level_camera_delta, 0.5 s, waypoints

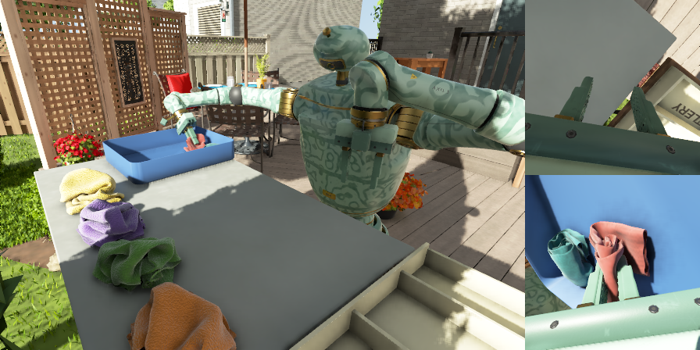R -293 392 1276, 46 77 -45, -54 64 54, 13. L 208 260 591, 0 100 0, 86 0 -51, 50. Base. Camera 1232, 0 39 92, 100 -1 0

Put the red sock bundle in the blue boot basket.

R492498504498499499515 L500500500 B500500500
